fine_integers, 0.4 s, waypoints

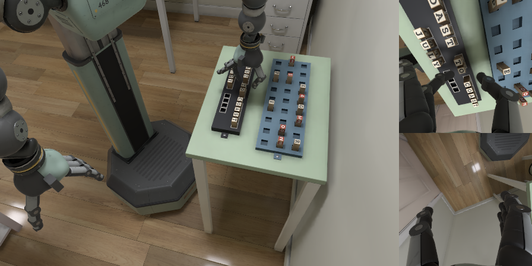R 392 -467 232, 0 0 -100, 0 100 0, 126, tips 0 -75 145, 23 74 147, 0 74 147, -23 74 147. L 458 175 78, -1 0 -100, 100 -3 -1, 42, tips 0 31 145, 23 -99 132, 0 -29 146, -23 -98 133. Base. Camera 811 -484 803, -40 44 -81, 80 59 -7
39166,-46698,23229,2,-31395,-22,12610,0,-7531,14509,2303,7363,14674,0,7363,14674,-2303,7363,14674,45832,17477,7834,-22458,-21886,43,4248,0,3114,14474,2303,-9909,13232,0,-2904,14619,-2303,-9848,13278,0,0,0

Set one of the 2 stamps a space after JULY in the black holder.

39137,-46720,23224,1,-31394,-12,12610,0,-7528,14510,2303,7361,14675,0,7360,14675,-2303,7360,14675,54636,16905,7788,-27203,-15671,-26,4293,0,3085,14465,2303,-10303,12898,0,-2916,14613,-2303,-10322,12817,-3,-4,-2
